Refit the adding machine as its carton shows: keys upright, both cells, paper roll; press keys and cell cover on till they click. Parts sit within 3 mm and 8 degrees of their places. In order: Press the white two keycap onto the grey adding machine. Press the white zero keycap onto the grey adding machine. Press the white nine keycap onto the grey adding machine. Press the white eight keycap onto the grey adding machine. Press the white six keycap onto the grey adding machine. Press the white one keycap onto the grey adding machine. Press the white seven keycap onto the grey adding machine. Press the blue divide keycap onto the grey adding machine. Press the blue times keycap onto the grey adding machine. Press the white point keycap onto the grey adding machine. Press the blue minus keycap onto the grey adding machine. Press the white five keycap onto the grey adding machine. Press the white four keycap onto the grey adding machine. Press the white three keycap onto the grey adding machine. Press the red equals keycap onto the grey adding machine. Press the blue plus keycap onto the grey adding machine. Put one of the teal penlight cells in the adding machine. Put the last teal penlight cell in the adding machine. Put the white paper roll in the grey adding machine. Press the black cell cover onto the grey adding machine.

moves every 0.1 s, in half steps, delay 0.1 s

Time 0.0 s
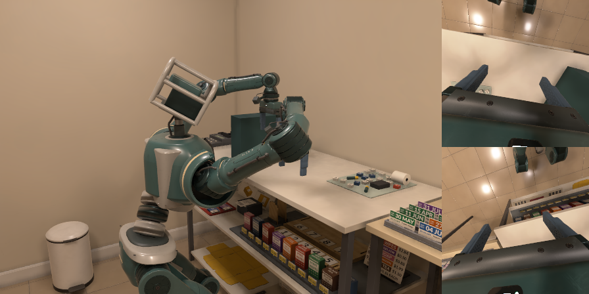C514 R559595551499600500456500590110e543552478 L552579641500600500456501590110e482538664

hold
R500498500 L500498500
R500490500e500490500 L500490500e500490500
R500478500e500478500 L500478500e500476500
R500466500e500466500 L500466500e500466500
R500460500e500460500 L500460500e500460500
R500450500e498456501 L500450500e501456497
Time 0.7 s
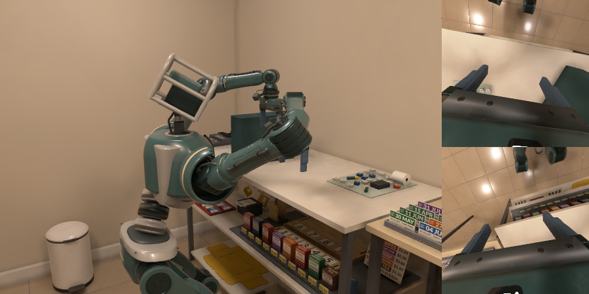C514 R559589551499600500456500590110e543545478 L552574641500600499456501590110e482532664

R500448500e498456501 L500448500e501456497
R500454500e500458500 L500454500e500458500
R500460500e500458500 L500460500e501458502
R500460500e500458500 L500460500e500458500
R500458500e500458500 L500458500e500458500
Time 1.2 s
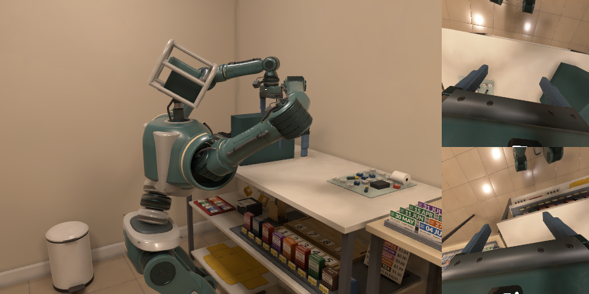C514 R559578551499600500456500590110e543536478 L551562641500600500456500590110e482523664

R500456500e500458500 L500456500e500458500
R500458500e500458500 L500458500e500458500
R500458500e500458500 L500460500e500458500
R500460500e500458500 L500460500e500458500
R500460500e500458500 L500460500e500458500
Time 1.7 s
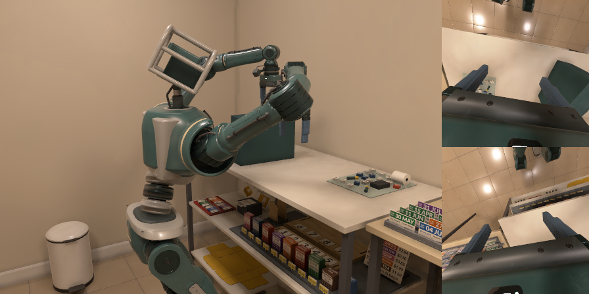C514 R559565551499600500456500590110e543523478 L551550641500600499456501590110e482509664

R500460500e500458500 L500458500e500458500
R500458500e500458500 L500458500e500458500
R500460500e500458500 L500460500e501460502
R500458500e500458500 L500460500e500458500
R500460500e500460500 L500460500e500458500
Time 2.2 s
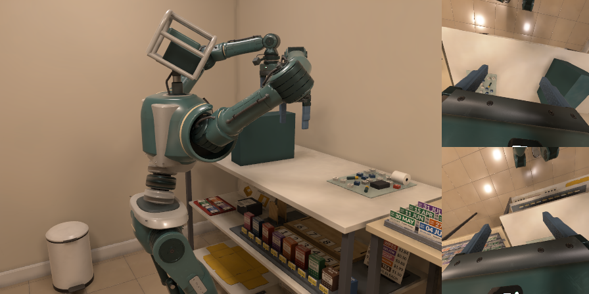C514 R559555551499600500456500590110e543511478 L551539641500600500456500590110e482498664

R500460500e500460500 L500458500e500460500
R500460500e500460500 L500460500e500460500
R500462500e500460500 L500464500e501460502
R500470500e502462499 L500470500e500460504
R500482500e502474499 L500480500e499472503
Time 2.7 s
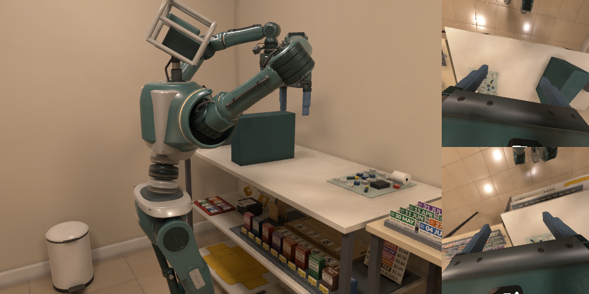C514 R559544551500600500456500590110e543501478 L551528641500600500456501590110e482487664

R500492500 Le500488500
L500498500
R500498500
hold
hold
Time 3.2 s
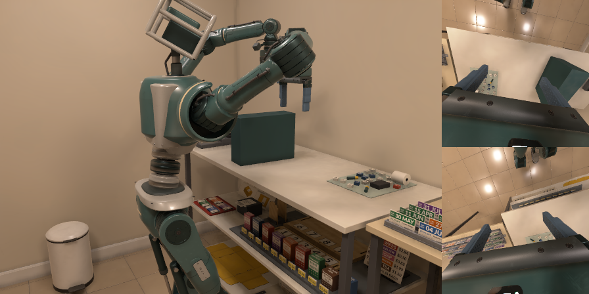C514 R559542551499600500456500590110e543499478 L551527641500600499456501590110e482486664

hold
B502499495
B506497486
B510495474
B515492463
B519489453
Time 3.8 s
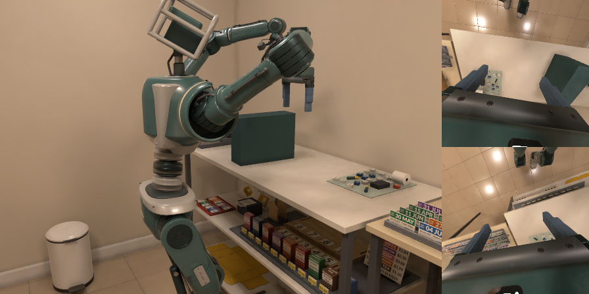C514 R561542546500600500461500592110e542499475 L558527636500600499461501592110e488486663

B522487444
B525486435
B527485429
B529483425
B530482422
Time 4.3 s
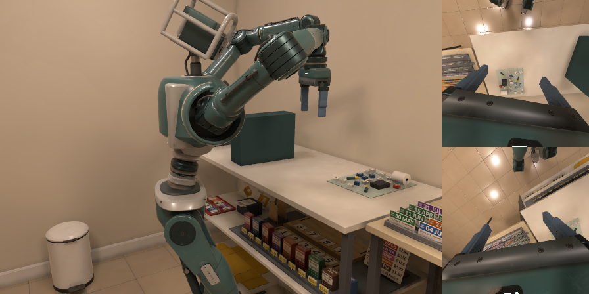C514 R568542520500600500483500599110e534499456 L586527608500600499483501599110e522486652

B531481420
B531481420
B530482422
B528483425
B527484430
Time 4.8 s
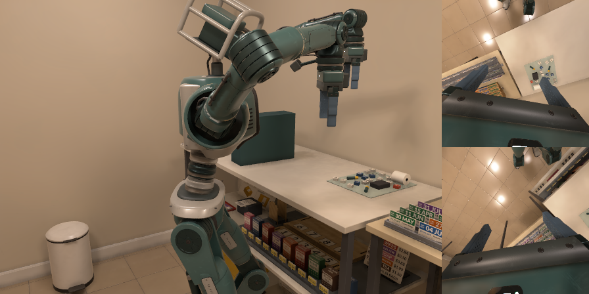C514 R568542483500600500515500599110e514499432 L613527561500600500515500599110e569486620

B525486436
B522488444
B518490453
B514492464
B510495475
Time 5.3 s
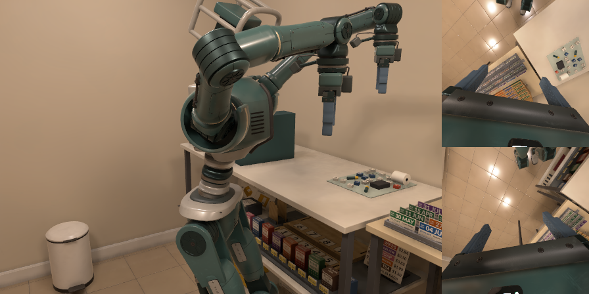C514 R563542462500600501533500594110e501499423 L621527531500600500533500594110e587486599

B505497486
hold
hold
hold
hold
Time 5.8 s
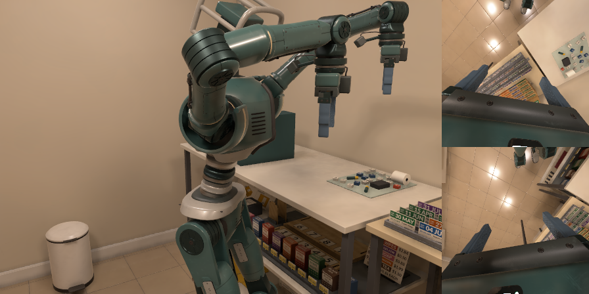C514 R561542459500600500537500593110e497499421 L622526525500600500536500593110e592486592

hold
hold
hold
L514514522500490500460
L528530548501482497460
L545546576502478496460
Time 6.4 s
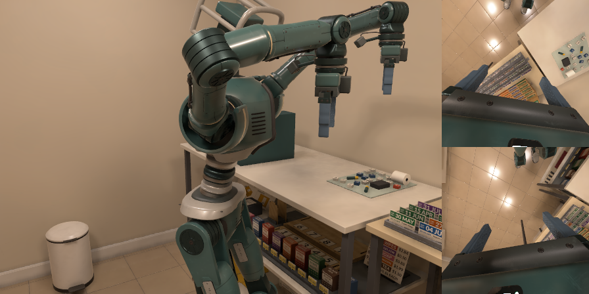C514 R561542459500600500537500593110e497499421 L623527527500600500534500594109e592486594

L556554592502476496460e509520570
L561562601502476496460e506524574
L561564604502478496460e505530575
L561568604502478496460e512548575
L563568604501478494460e511554571
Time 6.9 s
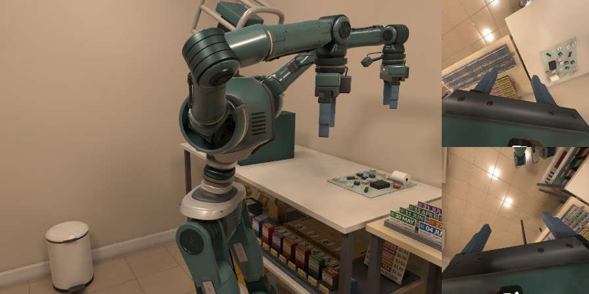C514 R561542459500600500537500593110e497499421 L637542551503600502513498599070e595492612

L563570604501478494500e511562566
L562570603501478494500e507560560
L561570601501476494500e504558552
L561572601501476494500e503558546
L560576599501478494500
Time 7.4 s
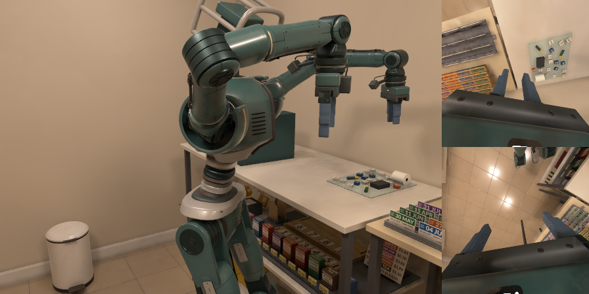C514 R561542459500600500537500593110e497499421 L653561578507600504492497600030e597508629

L559576598501478494500
L559578598501478494500e503554524
L558582596501478494500
L555588591500478493500
L553592585500476493500
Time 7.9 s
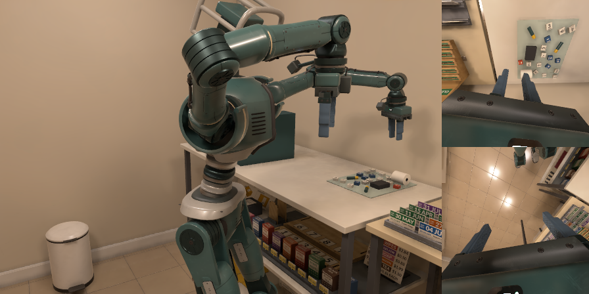C514 R561542459500600500537500593110e497499421 L669583605510599507471496596030e598522637

L546594573498478494500
L537594555500478496500
L523580533500478496500e518530479
L512560511498478497500
L503534501498486497500
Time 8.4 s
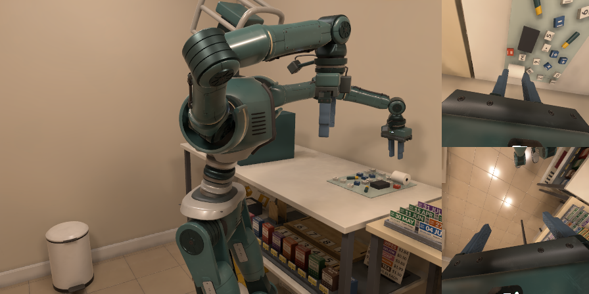C514 R561542459500600500537500593110e497499421 L679607623512599509452498588030e602533634

L499516498499492498500
hold
hold
hold
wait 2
L499518506
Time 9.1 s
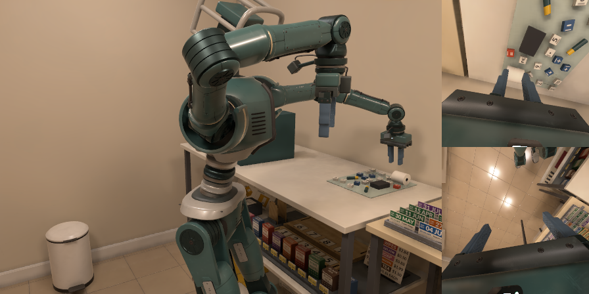C514 R561542459500600500537500593110e497499421 L680611623513599509445500584030e602535633

L497534514
L495542518
L495540518
L495540518
L495538515
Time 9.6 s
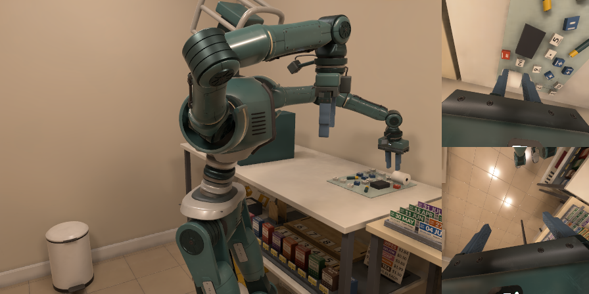C514 R561542459500600500537500593110e497499421 L679620626513599509445499584030e602540633

L498526508497500499500
L499514503
hold
hold
hold
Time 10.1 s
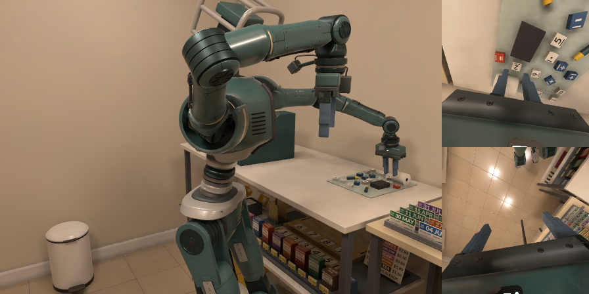C514 R561542459500600500537500593110e497499421 L678625628513599508445501584030e602542633

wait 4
L499518503
L499534503
L499540503503500501500
L501534502
L502526499
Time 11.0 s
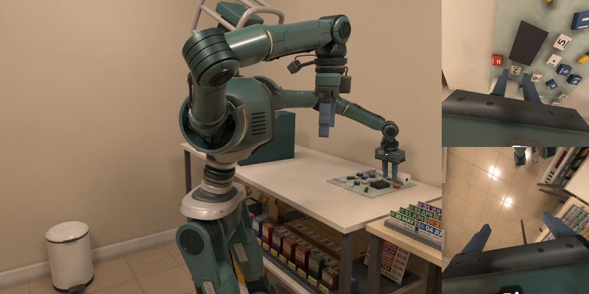C514 R561542459500600500537500593110e497499421 L678631629513599509445499584030e603546631

L500518500
L500510500
hold
L500502500
L500500500500500500483
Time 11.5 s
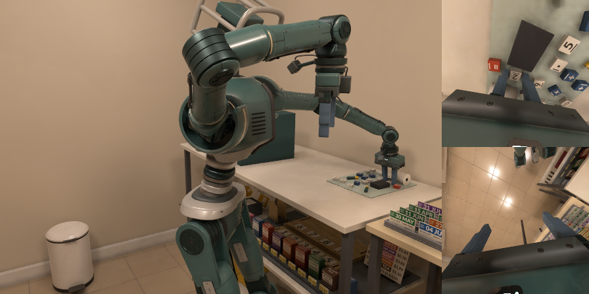C514 R561542459500600500537500593110e497499421 L678635629513599509445499584030e604548630

hold
hold
hold
hold
hold
L500488500
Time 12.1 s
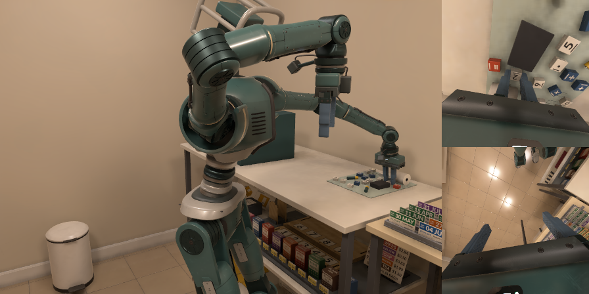C514 R561542459500600500537500593110e497499421 L678635629513599509445499584021e604548630

L500470500e496476509
L500440500e495462518
L498416501e487450527
L497394502498502501500e481446531
L492384503499504503500e480446529
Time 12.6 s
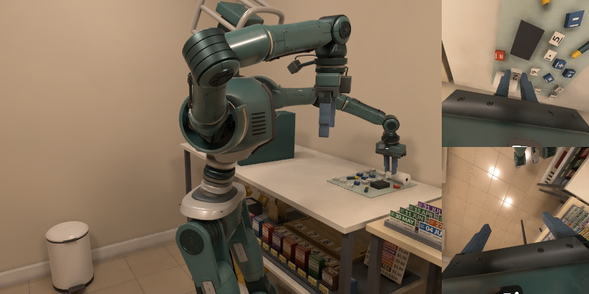C514 R561542459500600500537500593110e497499421 L678618629513599509446500584021e601538635

L488380503500518507500
L482380505501536509500
L477380505499544510500
L474382507500546512500
L469384508499546513500e486464509
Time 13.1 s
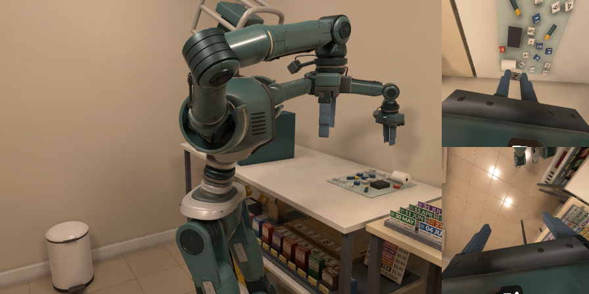C514 R561542459500600500537500593110e497499421 L673586630508600505474497596021e595527642

L467388507497546514500e486462504
L471408506496546512500e490468499
L477434505496542509500
L488468503499526506500
hold
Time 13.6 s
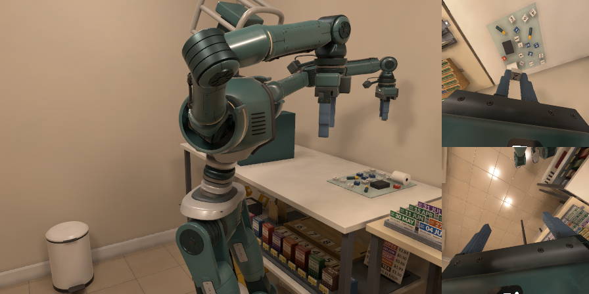C514 R561542459500600500537500593110e497499421 L666565631500600500510500599021e593520643

L500500500
hold
hold
B497502502
B493506507
B487511512
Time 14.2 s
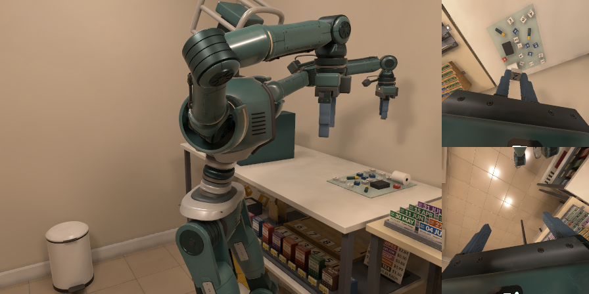C514 R561542459500600500536500593110e497499421 L666565631500600501510499599021e592520643

L500500504499500498500 B482515516
B477519520
B473522525
L498500501 B469525529
B465528532
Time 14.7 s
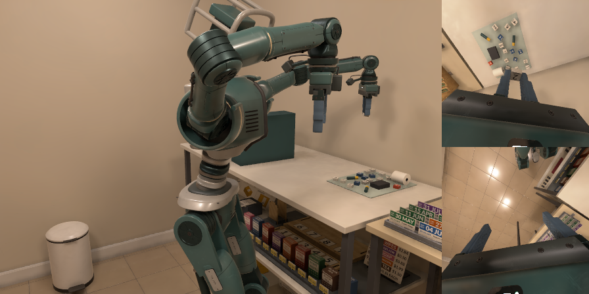C514 R560542477499600500529500596110e499499436 L651564657500600500503500600021e574520666

B462531534
B459533537
B456534539
B454536541
B454537542
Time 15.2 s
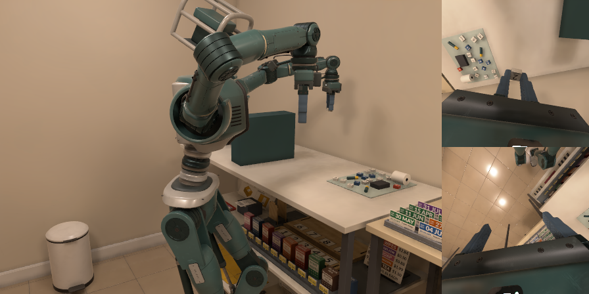C514 R555542505499600500518500598110e499499455 L624565695500600500491500600021e549520692

B454537542
B454536542
B454536541
B455535540
B457534538
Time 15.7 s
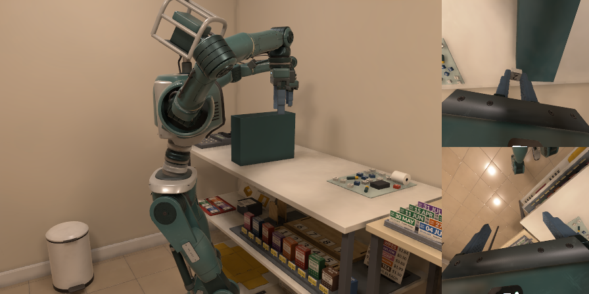C514 R544542541499600500502500600110e496499483 L582565739500600500475500597021e509520724

B460532536
B464529533
B468526530
B471523526
B475520522
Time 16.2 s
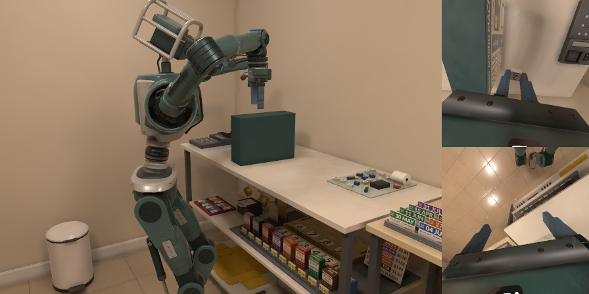C514 R529542571499600500488500599110e489499508 L539565772500600500462500593021e466520749

B480516518
B486512514
B491508509
B496504504
hold
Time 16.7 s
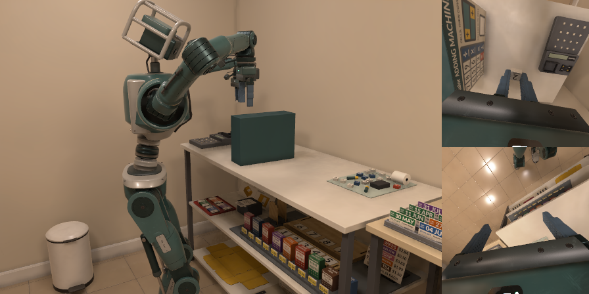C514 R522542581500600500483500599110e487499515 L522565783500600500457500590021e453520755

hold
hold
hold
hold
L503522517496518486500
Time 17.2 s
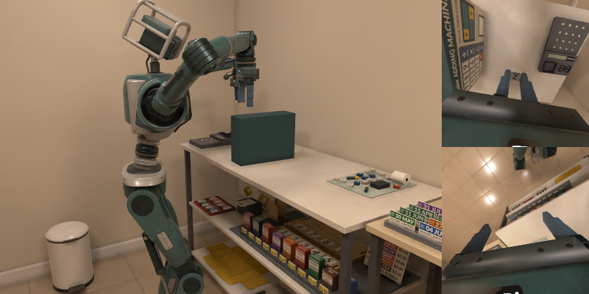C514 R522542581499600500483500599110e487499515 L522565783500600500457500590021e453520755

L510546534493538474500
L509564549493546467500
L511570552495546463500
L512574549499544461500
L512574545502544461500
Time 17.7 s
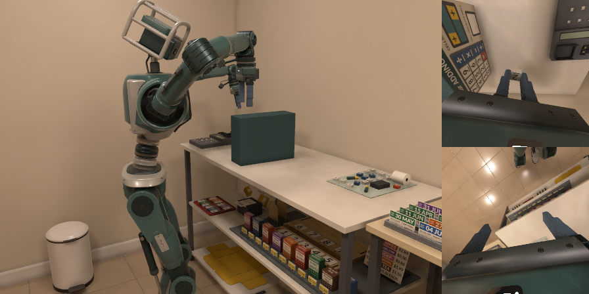C514 R522542581499600500483500599110e487499515 L524577792521597492487510599021e448528758

L509568532504542462500
L508560521505540464500
L504540510506526475500
L501522502
L501508497501502497500
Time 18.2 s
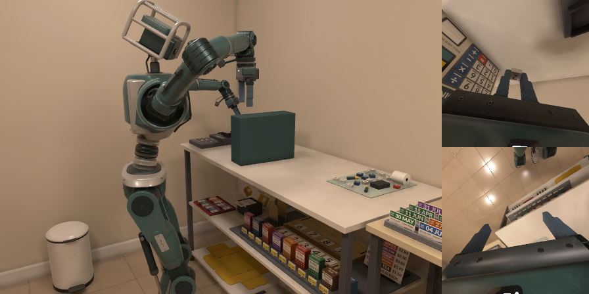C514 R522542581499600500483500599110e487499515 L526593800546587484524505597021e444538760

L502504499500502500500
L500502500
hold
hold
hold
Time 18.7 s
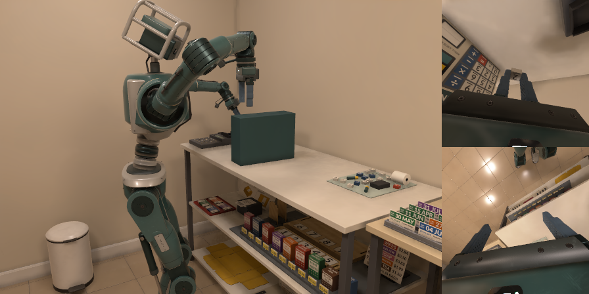C514 R522542581499600500483500599110e487499515 L526594799547587483526504596021e444538760

hold
L472504513497488507500
L442510527494474513500
L410516540496468519500
L392520547499468522500
L384522552499468522500
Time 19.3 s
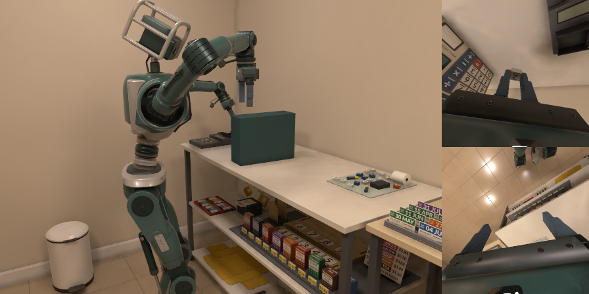C514 R522542581499600500483500599110e487499515 L515596804542590488511509599021e437538761

L382524553500466523500
L382526553502466522500
L382526553506466520500
L382528553506466520500
L389530549506466517500
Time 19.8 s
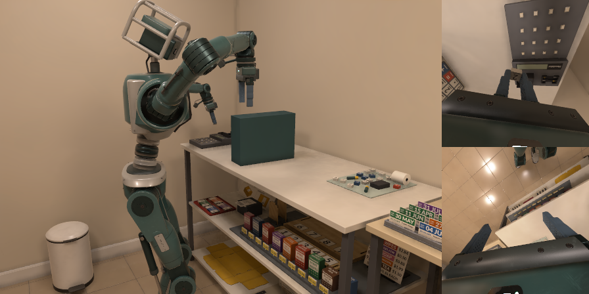C514 R522542581499600500483500599110e487499515 L483603818525597500478506597021e423540761

L411532539504464514500
L442530527503466508500
L471526514500478504500
L490518504
hold
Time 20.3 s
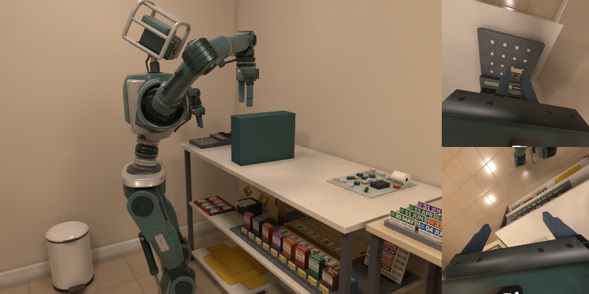C514 R522542581499600500483500599110e487499515 L463611827513599508450500587021e418541760

L502502499
hold
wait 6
L502502499
hold
hold
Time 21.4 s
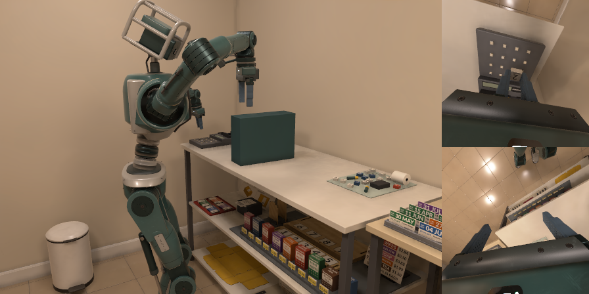C514 R522542581499600500483500599110e487499515 L463612827513599508451500587021e418541760

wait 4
L503520501500498500500
L504540500
L508552497
L508548497
L504534500
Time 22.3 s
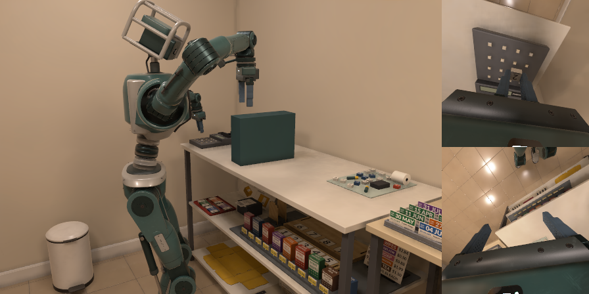C514 R522542581499600500483500599110e487499515 L464618827513599508450500587021e421541760

L502520499
L502510499498500501500
hold
hold
hold
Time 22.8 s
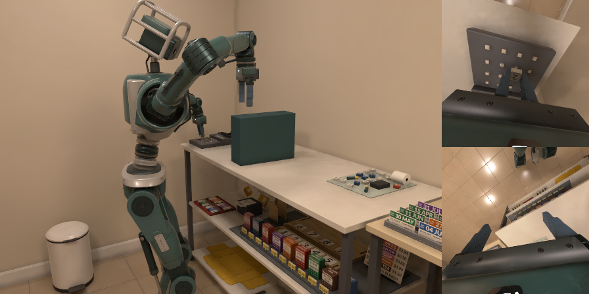C514 R522542581499600500483500599110e487499515 L465624826513599508450500587021e425542761

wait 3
L500510500
L498518501
L500522500
L500520500
L500518500
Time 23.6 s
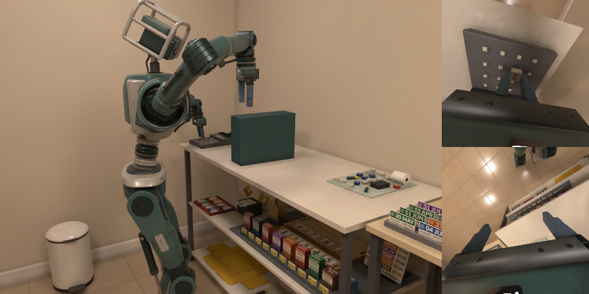C514 R522542581499600500483500599110e487499515 L465627827513599508450500587021e427543761

L500518500
L499522498
L498524501501498502500
L499526498
L499528498498500501500
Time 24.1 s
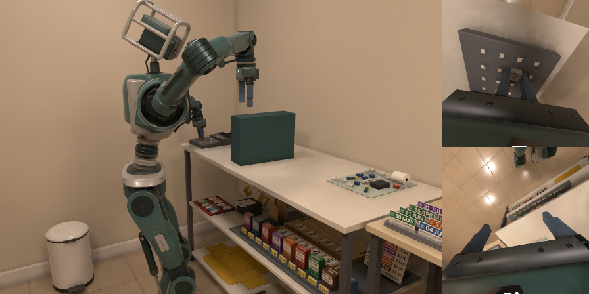C514 R522542581500600500483500599110e487499515 L465629827514599509449499586021e428544761

hold
hold
L499514498
L500504500498500504510
L500500500499500503503
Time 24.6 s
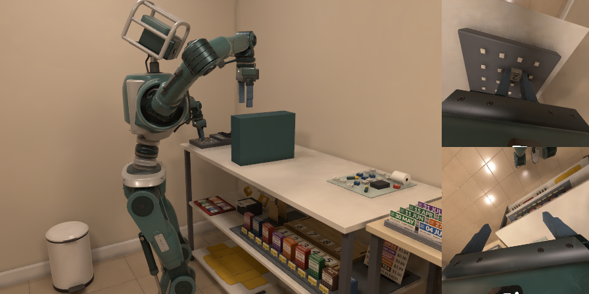C514 R522543581499600500483500599110e487499515 L465629827514599509449499586021e428544761

hold
hold
hold
L500500500
hold
hold
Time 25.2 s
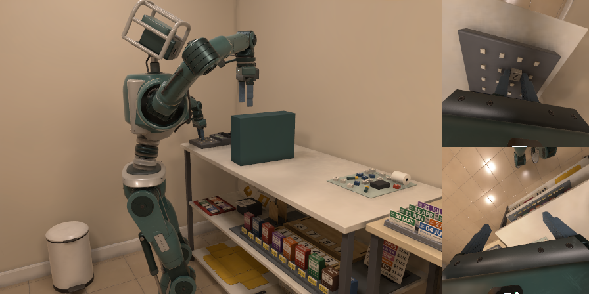C514 R522542581499600500483500599110e487499515 L465629827513599509449499586024e427544761

hold
L500492500
L500482500
L502464499
L506448494
L516426485498498501500
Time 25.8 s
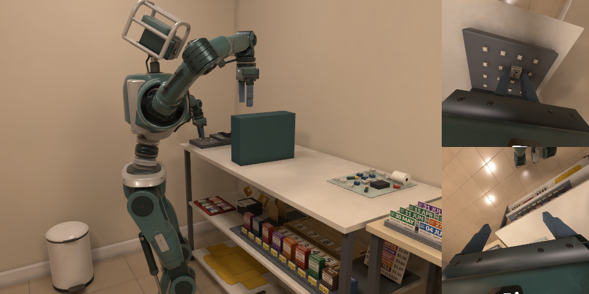C514 R522542581499600500483500599110e487499515 L465624826513599509449499586024e423542761

L529408475497494502506
L540402466497492502500
L545406460498492504500
L553412453496492505500
L557416448494492506500
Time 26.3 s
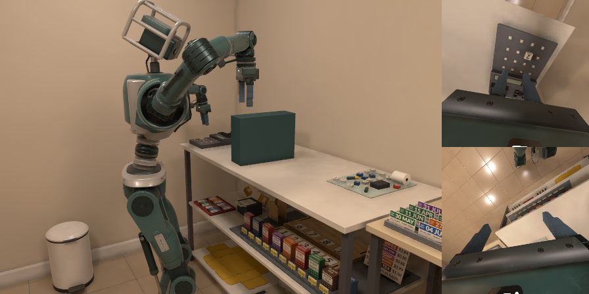C514 R522542581499600500483500599110e487499515 L473602819511599507445500584030e418540760

L560420446494492506500
L562424444496494505500
L564426443496494505500
L565428442494492506500
Re500500500 L568430439494492506500e559474500
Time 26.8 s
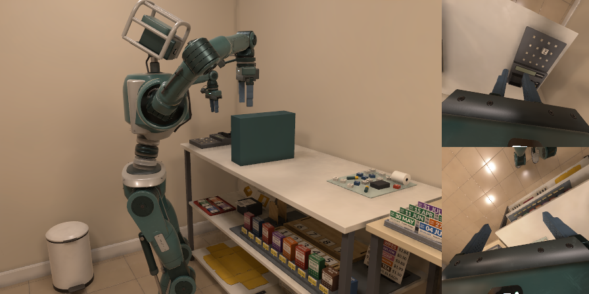C514 R522542581499600500483500599110e487499515 L491579803505600503439500579030e429537761

L564434441497492507500
L555444452498494504500
L540462463496494505500
L522482482
hold
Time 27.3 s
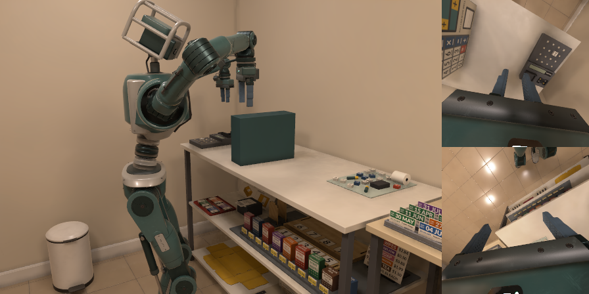C514 R522542581499600500483500599110e487499515 L504565791500600501434500575030e440532760

L500500500
hold
B501499499
B505497495
B513492487
